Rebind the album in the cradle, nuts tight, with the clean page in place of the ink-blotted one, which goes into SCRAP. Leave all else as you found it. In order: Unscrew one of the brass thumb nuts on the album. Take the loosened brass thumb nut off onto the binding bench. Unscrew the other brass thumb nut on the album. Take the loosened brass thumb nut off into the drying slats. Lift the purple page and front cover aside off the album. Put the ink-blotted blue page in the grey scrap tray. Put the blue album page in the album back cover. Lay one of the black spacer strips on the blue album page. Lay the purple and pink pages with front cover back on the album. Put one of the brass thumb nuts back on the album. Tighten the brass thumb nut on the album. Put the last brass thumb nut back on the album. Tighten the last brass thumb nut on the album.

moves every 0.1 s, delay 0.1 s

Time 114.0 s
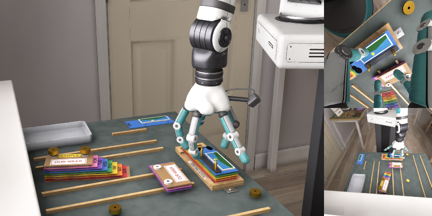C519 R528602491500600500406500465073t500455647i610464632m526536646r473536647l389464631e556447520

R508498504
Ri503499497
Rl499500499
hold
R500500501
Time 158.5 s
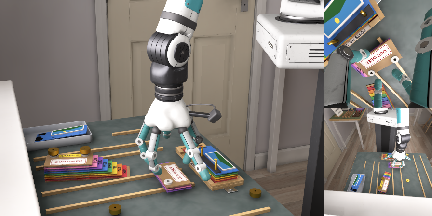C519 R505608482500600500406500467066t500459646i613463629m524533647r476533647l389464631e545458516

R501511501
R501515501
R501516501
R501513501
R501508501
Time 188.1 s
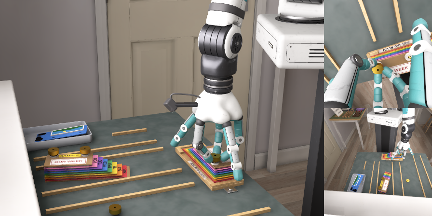C519 R530603480500600500580500561019t500483645i599468641m510514646r489515646l401468641e559449515

R501499501500534500500
R500499501500547500500
R500499501500550500500t500515491i497501502r508487492
R501499501500550500500
R501499501500550500500
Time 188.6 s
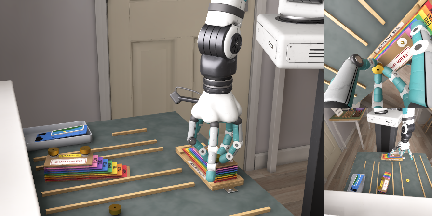C519 R530603480500600500600500502018t500483645i596469642m511513645r490515646l404469642e559449515

R500498500500551500500
R500498500500551500500
R501499501500550500500
R501499501500550500500
R500499501500551500500
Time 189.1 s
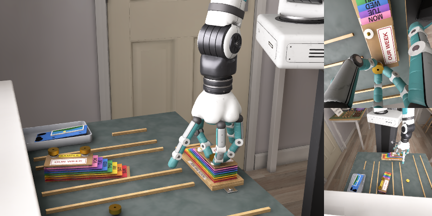C519 R531603480500600500558500419018t500483645i594470643m511513645r490515645l404469642e559449515

R500499501500551500500
R501499501500550500500
R501499501501550500500
R500498501500550500500
R500498501500551500500m489490492
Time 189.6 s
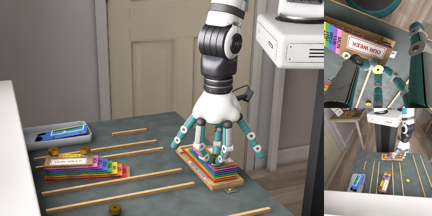C519 R531604480500600500466500406018t500483645i594470643m511513645r490515645l404469642e559449514

R501499501500551500500
R501499500500550500500
R500499501500550500500
R500499501500551500500
R501499501500551500500
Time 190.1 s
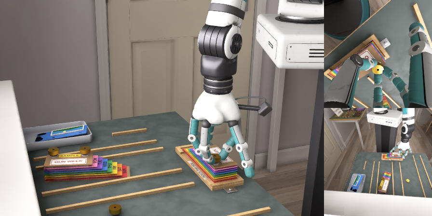C519 R530604480500600500403500475018t500483645i594470643m510514645r490515646l404469642e559449514

R501498501500550500500
R501498501500550501500
R500499501500551501500
R500499500500551500500
R501499501500550500500
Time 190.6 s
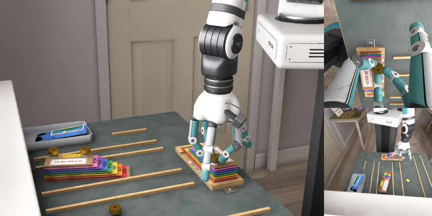C519 R530604480500600500425500566018t500483645i594470643m510514645r489515646l404469642e559449514

R501499501500550500500
R501499501500550500500
R500499501500551500500
R500498501500550501500t500513492m491491493r508489492
R501498501500536501500t500506497m496496497r504495497
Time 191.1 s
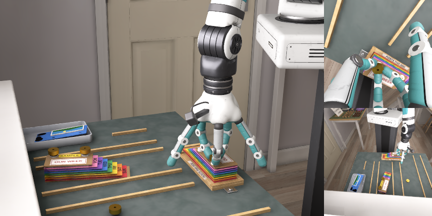C519 R530604480501600500512500599018t500483645i594470643m510514645r489515646l404469642e558449514

R501499500500516500500t500499500m501500500r500500501
R501499500500504500500r499500500
Rm500501500r499500500
Rt500500499r499500499
Rt500498499m500502499r499501499
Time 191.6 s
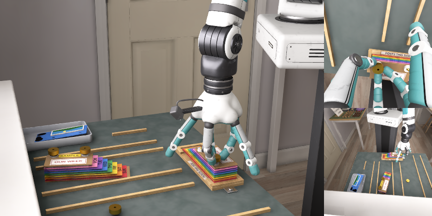C519 R531604480500600501544500590023t500481645i594470643m512515646r488516646l404469642e559449514

R500499501499485500500t500495500i503499498m503505499r497504499l497499498
R500499501499464500500t500494501i510497493m503505500r497504500l491497494
R501499501500452500500t500496502i513495490m503504501l491497493
R501499501500449500500t500498501i513496490r499502501l492497494
R501499501500449500500t500499501i509497492
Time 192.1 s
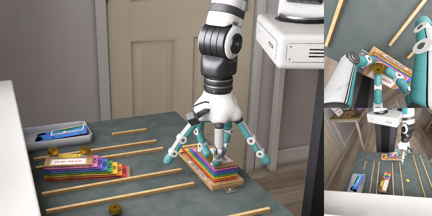C519 R531603480500600500490500599034t500475646i605466636m515520646r485520646l397467637e559449514

R500499501500450500500i506498495l495498496
R500499501500450500500t500499500l496499497
R501499501500449500500l496499496
R501499501500449500500l496499496
R500499501500449500500
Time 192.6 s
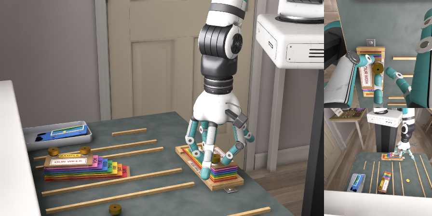C519 R531603480500600500412500547035t500474646i613463629m515521646r485521646l392465634e559449514

R500499501500449500500l495498495
R501499501500450500500
R501499501500450500500
R501499501500449500500l498499498
R500499501500449500500l498499498
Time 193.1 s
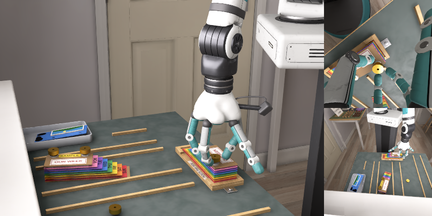C519 R531603480500600500411500454035t500474646i613463629m515521646r485521646l391465633e559449514

R500499500500450500500
R501499500500450499500
R501499501500449500500l496499496
R500500501500449500500
R501499501500450500500
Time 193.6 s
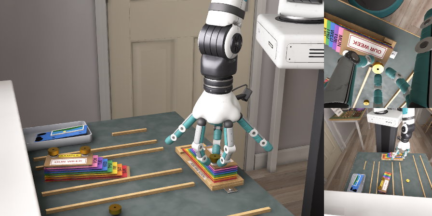C519 R530603480500600500489500401035t500474646i613463629m515521646r485521646l392465633e559449514

R501499501500450500500
R501499501500449500500
R500499501500449500500
R500499501500450500500
R501499501500450500500
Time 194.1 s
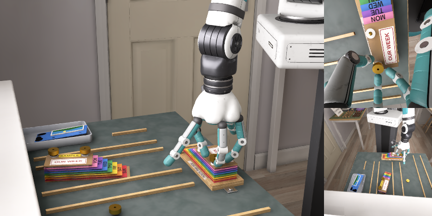C519 R530603480500600500576500435035t500474646i613463629m515521646r485521646l392465633e559449514

R501499501499449500500
R501499501499449500500
R500499501500449500500t500502500m500499500r501499500l495499496
R500499500500449500500t500504500m498497500r503496500
R501499500500451500500t500504500
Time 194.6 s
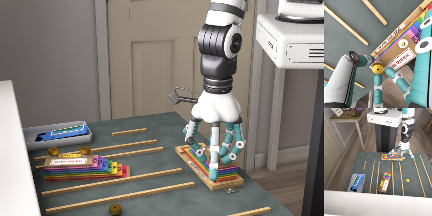C519 R530603480500600500596500526034t500475646i613463629m515520646r485520646l391465633e559449515

R501499501500467500500t500504500m497497500r503496500l497499497
Rt500504500m497497500r503496500
Rt500504500m498497500r502497500
R500499501500500500500t500502499m499498499r501498499
Rt500507496i498501502m497495497r504494496l501500500
R501500501500502500500t500511494i494502505m494492495r507491494l504501503
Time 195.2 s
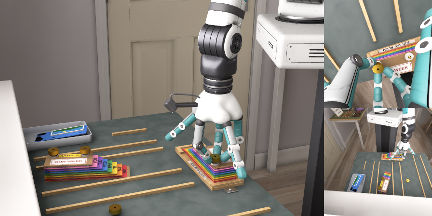C519 R530603480500600500579499561023t500481647i613463629m511516646r489515647l389464631e559449514

R501499501499518500500i493502506l506502505
R501499501500538501500i494502505l505501504
R500499501500548501500t500511494i494502505m494492495r506491495l503501502
R500499501500550500500t500512493i494502505m494491494r507490494l502500501
R500499501500550500500t500513492i494502504m493490493r507489493
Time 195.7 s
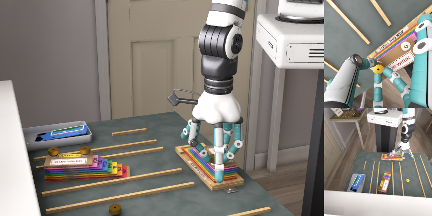C519 R530603480500600500598500518019t500483645i605466636m511515645r490514646l399467639e559449514

R501499501500551500500i497501502m493490494l499500499
R501499501500551500500t500513493i498501501
R500499501500550500500i497501502l497499498
R500499501500550500500
R501499501500551500500i496501502
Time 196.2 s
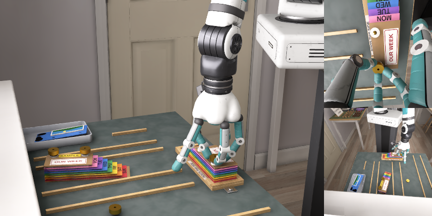C519 R530604480500600500570500429019t500483645i598468641m510515645r490514646l404469643e559449514

R501499501500551500500
R501499501500550500500
R501499501500550500500i497501501
R501499500500551500500
R501499500500551500500i496501502
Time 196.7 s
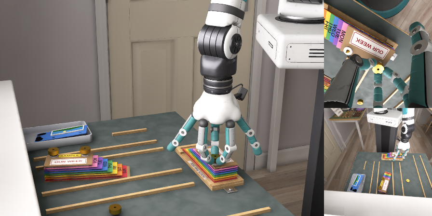C519 R530604480500600500481500402019t500483645i593470643m510515645r490514646l403468642e559449514

R500499501500550500500
R500499501500550500500
R501499501500551500500
R501499501500551500500
R500499501500550500500
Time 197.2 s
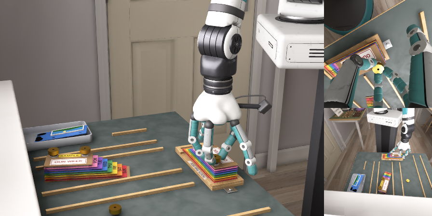C519 R531604480500600500408500461019t500483645i590471645m510515645r490514646l403468642e559449514

R500499501500550501500
R501499501500551501500
R501499501500551500500
R500499500500551500500
R500499500500551500500
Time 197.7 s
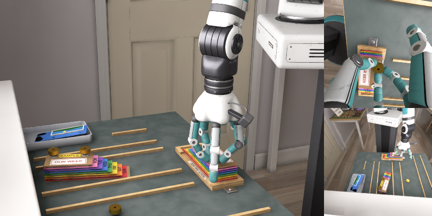C519 R531604480500600500416500554019t500483645i590471645m510515645r490514645l403468642e559449514

R500499501500550500500
R500499501500550500500
R501499501500551501500
R501499501500551501500
R501499501500548500500t500511494m495492495r505492495
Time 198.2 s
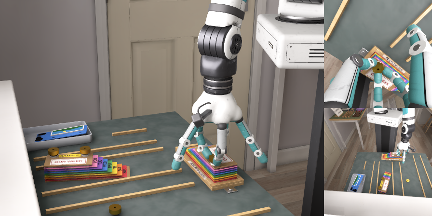C519 R530604480500600500497500600019t500483645i590471645m510515645r490514645l403468642e559449514

R500499501500532500500t500504498m498497498r502497498l499500500
R500499501500513500500t500499500m500501500r500501500
hold
Rt500499500m501500500r500500499
Rm501500500l501500501
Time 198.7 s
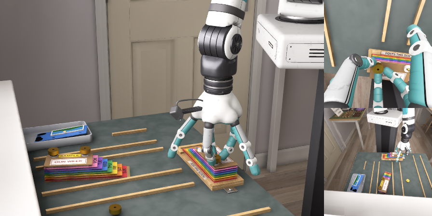C519 R531604480500600500545500589022t500481646i590471645m511516646r489515646l402468641e559449514

R500499501500498500500t500497500i502500499m502502500r498502500l500500501
R500499501500481500500t500494500i508498496m503504500r496505500l495498497
R501499501500460500500i513496492r496506500l493498495
R501499501499451500500i515495490m502503501r497504501l489496491
R501499501499450500500t500499501i512496491r499502501l491497492
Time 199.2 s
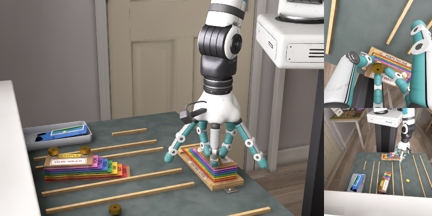C519 R530604480500600500506500600033t500475646i599468640m514520646r485520646l397467638e559449514

R500499501500450500500i510497492m501501501l493498494
R500499501500449500500i507498494l493498494
R501500501500449500500
R501499501500449500500l497499497
R501499501500449500500
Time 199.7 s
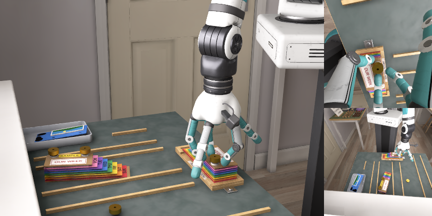C519 R530604480500600500421500561036t500474647i612464630m515521647r485521646l388464630e559449514

R500499501499450500500i501499499
R500499500500450500500l498499498
R501499500500449500500
R501499501500449500500
R501499501500450500500l499500499
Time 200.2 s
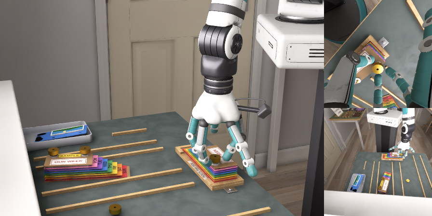C519 R531604480500600500405500468036t500474647i613463629m515521647r485521646l387463629e559449514

R501499501500450500500
R500499501500449500500
R500499501500449500500
R501499501500450500500
R501500501500450500500
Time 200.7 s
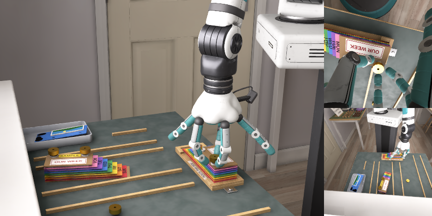C519 R530603480500600500473500404036t500474647i613463629m515521647r485521646l389464631e559449514

R500499501500449500500
R500499501500449500500
R501499500500450500500
R501499500500450500500
R501499501500449500500
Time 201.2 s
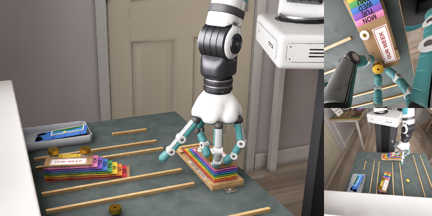C519 R530604480500600500564500423036t500474647i613463629m515521647r485521646l389464631e559449514

R500499501500449500500
R500499501500449500500
R501499501499450500500
R501499501499450500500t500503500m498497500r501498500
R501499501500449500500t500506500m497496500r503495500
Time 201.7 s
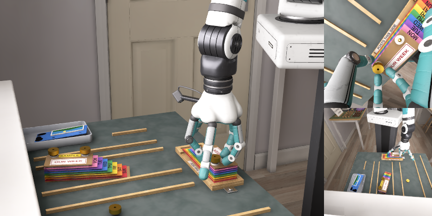C519 R531603480500600500600500510035t500474647i613463629m515521647r485521647l389464631e559449514

R500499501500453500500m497495500r503496500
R500499501500471500500t500506500m497495500r503496500
Rt500505500m497495500r503496500
Rt500502500m499499500r502498500
Rt500505497i499501501m497496497r503497498l499500499
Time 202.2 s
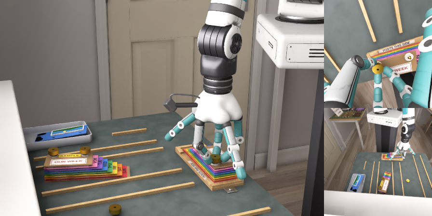C519 R530603480500600500579500561021t500482647i613463629m511515647r488516647l389464631e559449514

R501500501500503500500t500509494i495502505m495493495r505493495l502501502
R501500501500520500500t500510494i494502505m494492495l506502505
R501499501500539500500t500512493i494502505m493492494r506492494l507502506
R501499501500546500500t500514492i494502505m491490493r507490494l507502505
R501499501500547501500i494502505l506502504
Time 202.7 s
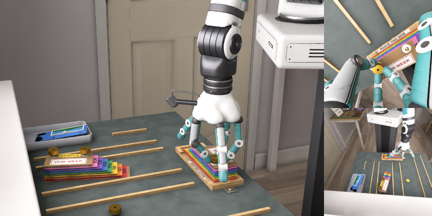C519 R530604480501600500597499525019t500484646i607465634m511514646r490515646l395466636e558449514

R500499500500547501500t500514492i494502504r507489494l505501503
R500499500500547500500i494502504r507489493l506502504
R501499501500548500500i494502504l507502504
R501499501500548500500i493502504
R500499501500547500500
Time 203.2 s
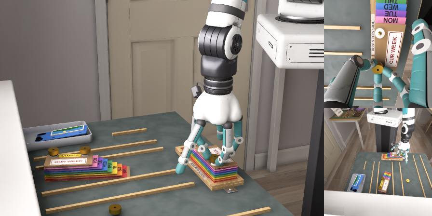C519 R531604480500600500579500439018t500484646i598468641m510514646r489515646l405469642e559449514

R500499501500546500500i495502502l504501502
R500500501500542500500i496502502
R500500501500537500500
R501499501500534501500i497501501m489491493r505489494l503501501
R501499501500531501500
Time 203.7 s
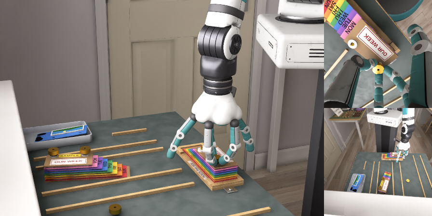C519 R530604480500600500512500401018t500484646i591471644m513512646r492516645l409470644e558449514

R501499501500519500500m487492492r503488494
R500499501500507500500
Rm485493492r502487494
hold
R501499500500502500500
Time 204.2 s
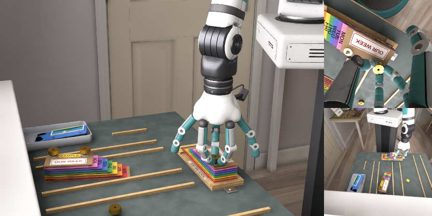C519 R530604480500600500488500401019t500484646i589472645m514512646r492516645l411471645e559449514

R501499500500513500500
R500499501499522500500t501514492m484494492r501486494
R500499501499516500500
Rt501509495m491497496r504489494
Rt500502499m498499499r502495498
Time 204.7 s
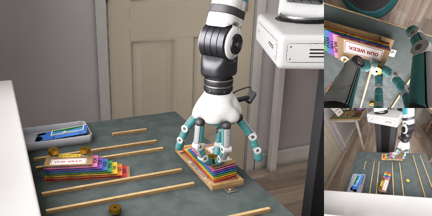C519 R531604480500600500467500406017t500486645i589472645m510511645r490518647l411471645e559449514

Rt500498500m501500500r501499499
Rm501501500r500499499
Rt500498500m500501500r499499499
Rm500502500r499500500
Rt500496501i503499499m501504500r497501500l497499499
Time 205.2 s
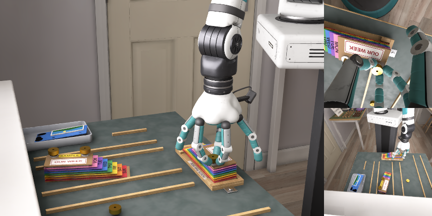C519 R531604480500600500467500406022t500483645i589472645m513512645r490520646l411471645e559449514

Rt500493501i510497495m503508500r494503500l490497495
Rt500493501i513496493m503509501l487496492
Ri513496492m502506501r497501500l487496492
Rt500498500i512496492m500503501l486496490
Rt500499500i510496492
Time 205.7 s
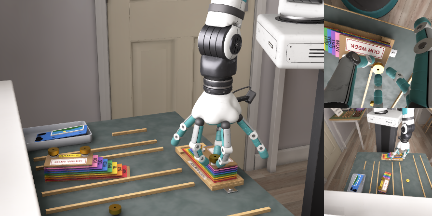C519 R530604480500600500467500406036t500475646i603467637m516521646r485522646l397466637e558449514

Ri507497494l493498494
Ri504498496
hold
Ri502500499
R501493500i501500499
R500487500
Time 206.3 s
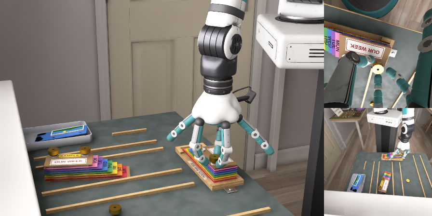C519 R530604480500600500467500406036t500474646i612463630m515522647r484522646l388464630e558449514

R494485497500497500500
R486488493500492500500
R472494485500482500500
R462501479500472500500
R456505475500467500500
